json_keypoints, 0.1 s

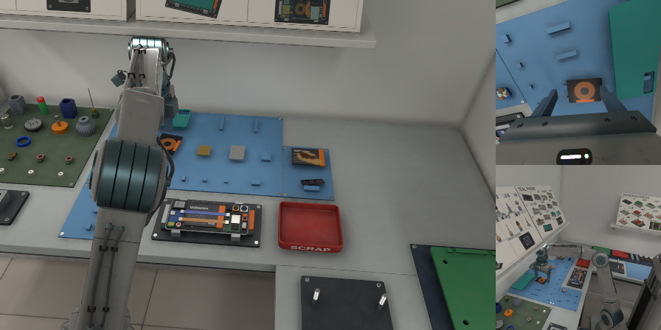R 540 -112 34, 0 0 -100, 95 -32 0, 82. Base. Camera -253 -221 666, 73 -9 -67, -10 -99 3
{"arm": {"points": [540.8, -112.2, 154.1, 491.9, -95.9, 34.4, 588.5, -128.4, 33.9]}, "base": [0.0, 0.0, 0.000]}

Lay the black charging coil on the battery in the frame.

{"arm": {"points": [552.7, -106.6, 154.4, 504.9, -90.1, 34.2, 601.0, -123.8, 34.5]}, "base": [0.1, 0.0, 0.000]}
